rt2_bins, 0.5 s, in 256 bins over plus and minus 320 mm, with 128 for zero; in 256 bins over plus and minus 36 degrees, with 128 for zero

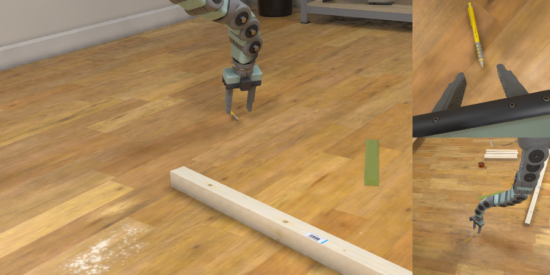R 388 -289 54, 36 3 -93, 10 -100 0, 58. Base. Camera -1529 106 705, 92 -14 -36, -16 -99 -5

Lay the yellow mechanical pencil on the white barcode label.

0 151 129 122 128 128 128 170 128 128 128
